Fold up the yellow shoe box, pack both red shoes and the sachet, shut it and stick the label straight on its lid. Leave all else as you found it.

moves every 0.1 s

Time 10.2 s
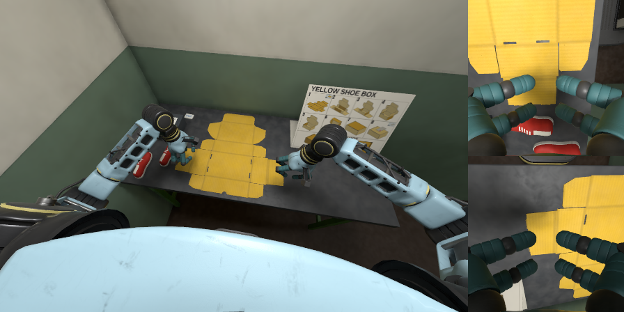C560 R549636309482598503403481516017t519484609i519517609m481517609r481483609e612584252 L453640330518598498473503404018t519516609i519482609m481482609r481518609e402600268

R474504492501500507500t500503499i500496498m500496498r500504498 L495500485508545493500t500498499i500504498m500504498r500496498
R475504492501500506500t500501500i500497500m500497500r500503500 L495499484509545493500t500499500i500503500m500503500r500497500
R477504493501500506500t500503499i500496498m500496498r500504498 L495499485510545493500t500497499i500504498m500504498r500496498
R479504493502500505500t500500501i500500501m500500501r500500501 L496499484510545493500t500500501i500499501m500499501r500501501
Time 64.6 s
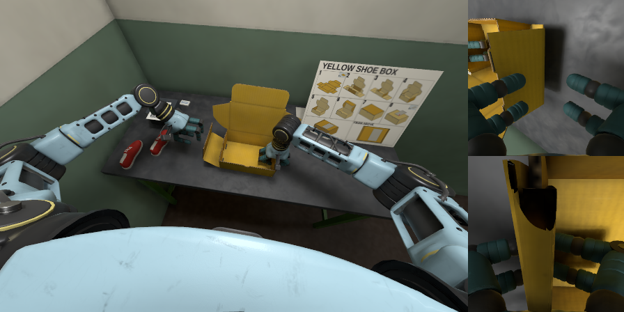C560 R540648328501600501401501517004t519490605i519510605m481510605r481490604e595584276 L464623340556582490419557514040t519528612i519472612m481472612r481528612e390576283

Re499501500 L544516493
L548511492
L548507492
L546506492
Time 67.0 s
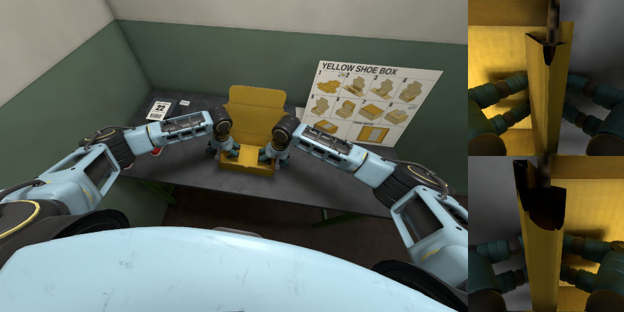C560 R540648328501600500401501517003t519490605i519510605m481510605r481490603e594583276 L488647336500600500401500517032t519524611i519476611m481476611r481522609e421584302

Lt500495496i500507495m500507495r500494496
Lt500493496i500509495m500510495r500491497
Li500509495m500509495r500493498
Lt500496498i500509495m500509495r500494498
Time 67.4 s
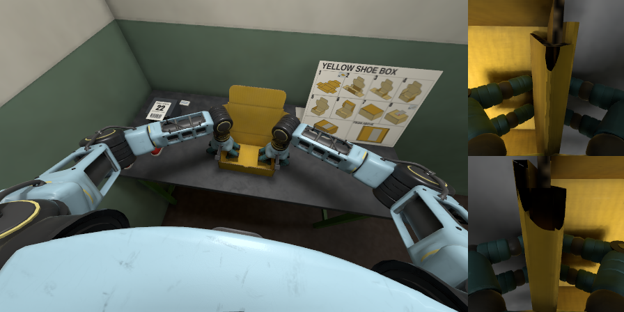C560 R540648328501600500401501517003t519490605i519510605m481510605r481490603e594583276 L488648336500600500401500517019t519518607i519482608m481481608r481514605e421584302

Lt500496498i500509495m500509495r500494498
Lt500495498i500509496m500509496r500494498
Li500508496m500509496r500493498
L498507501500500499500i500507496
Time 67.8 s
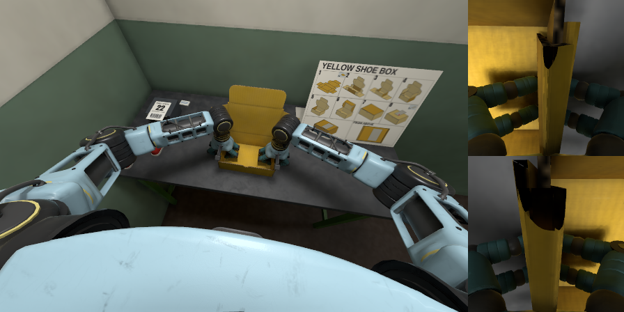C560 R540648328501600500401501517003t519490605i519510605m481510605r481490603e594583276 L488648336499600500401499517010t519513606i519487606m481486607r481511605e421584302

L498510500
L498512500i500505497m500505496
L498514500
L498516500m500504497
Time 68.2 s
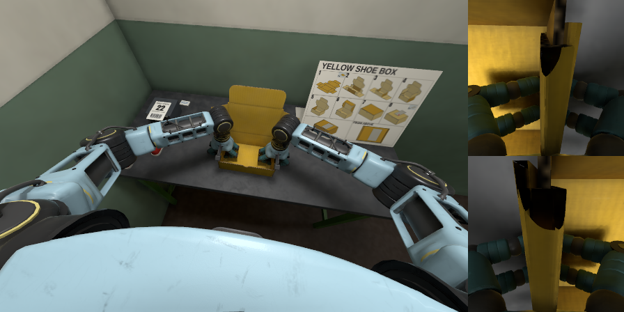C560 R540649328501600500401501517003t519490605i519510605m481510605r481490603e594583277 L488648337499600501401499516007t519513606i519489605m481489606r481511605e421584303

L498517500i500503498r500495498
R500510499
hold
L499516500
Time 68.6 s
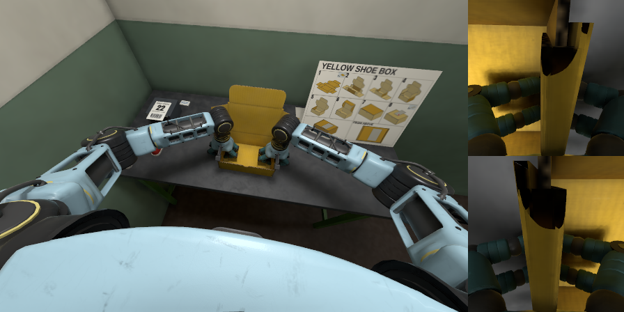C560 R540649328501600500401501517003t519490605i519510605m481510605r481490603e594583277 L488649337498600501401498516006t519513606i519490605m481489605r481510604e421585303

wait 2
R500509499t500504497i500493495m500494495r500507497 L499512500m500502498r500497499
R500508499t500502499i500497498m500497498r500503499 L500508500t500499500i500501500m500501500r500499500
R500504499t500499500i500501500m500501500r500499500 L500505500t500501500i500499500m500499500r500501500
R500501499t500497500i500503500m500503500r500497500 L500501500t500503500i500497500m500497500r500503500
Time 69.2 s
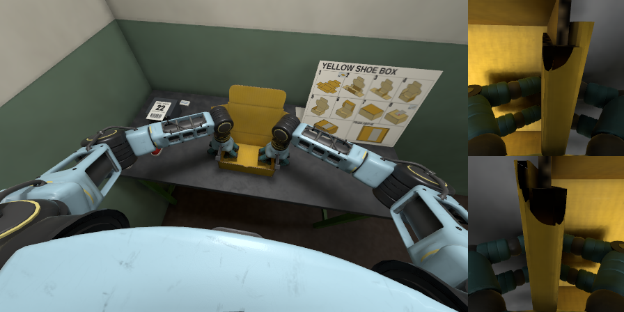C560 R540648328501600500401501517005t519490605i519511606m481511605r481489604e594583276 L488648337499600501401498516007t519513606i519490606m481489606r481512604e421585302

R500498499t500495500i500505500m500505500r500495500 L500498500t500505500i500495500m500495500r500504500
R500494499t500488501i500511501m500511501r500489503 L499494500t500510502i500489502m500489502r500510503
R500488499t500490502i500511502m500511502r500488504 L499488499r500512504e496492503
R500481498t500493502i500508502m500508503r500492504 L499481499i500492503m500492503r500508504
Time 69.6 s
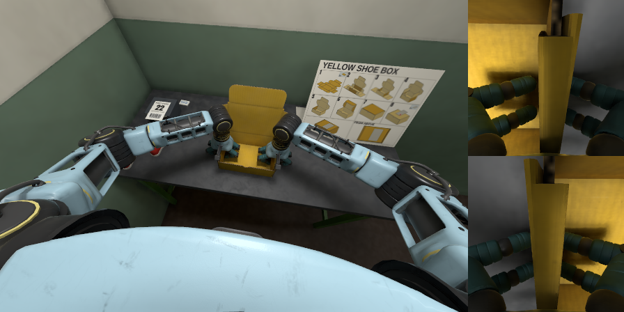C560 R540646327500600500401500517024t519479607i519520607m481519606r481481606e595582275 L488646336500600500401500517024t519522608i519481607m481481607r481520606e420584301

R499476498i500504502r500496503 L500477498t500502501i500495502
R499473498m500502502 L500474498
R500463499r500499501 L501463499
R500451499 L499452499m500499500
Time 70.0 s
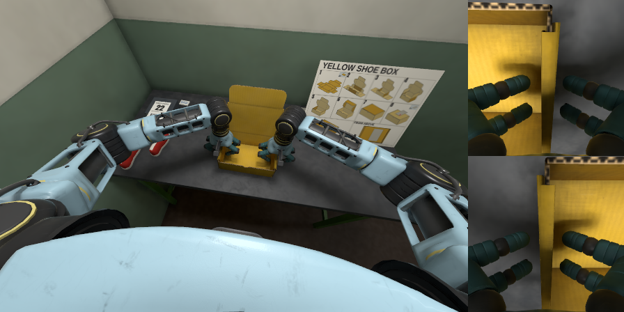C560 R540638326500600500401500517030t519477609i519523609m481523609r481477609e597579275 L488638335500600500401500517030t519524609i519477609m481477609r481524608e419580302

R501441495 L494444500500500501500
R503437490e509476505 L487443501500501503500
R506439482 L474449503501503505500
R508444476 L462458506501504507500
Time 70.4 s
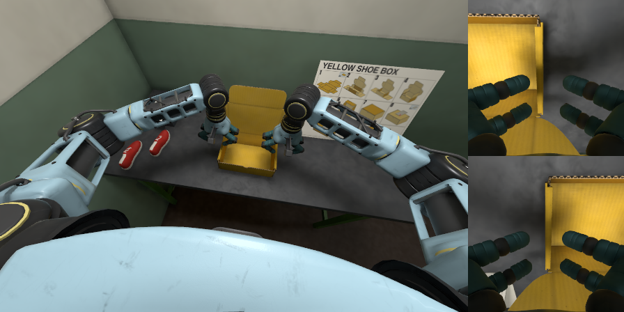C560 R541619324500600501401500517030t519477609i519524609m481524609r481476609e600573276 L484620336498600501402498518031t519524609i519477609m481476609r481524608e416574304

R508456475e515479496 L450472509501505509500
R507468479e514479496 L442486510501505510500
R504482486e509484498 L438498511501504510500
R502491493 L439505510501504508500
